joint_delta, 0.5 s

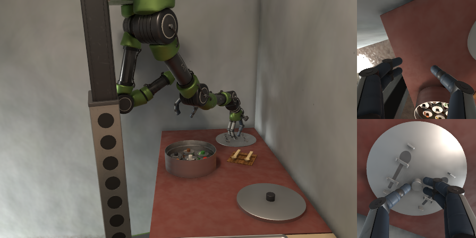R joints -40 34 47 -15 -43 -157, 588 173 829, 0 0 -100, -92 -40 0, 25, tips 0 -21 145, 12 22 146, -12 20 146. L joints 12 -23 140 21 -95 139, 314 250 963, -14 11 -98, 81 -56 -18, 58, tips 0 38 145, 12 -37 147, -12 -37 147. Torso joints 691. Base. Camera -135 -1310 1448, 24 92 -30, 96 -26 -3

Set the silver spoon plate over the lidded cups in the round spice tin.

R499506472493522510492t500503500i500491500m500497500 L500501500500500500501t500500500i500500500m500500500 B500500500
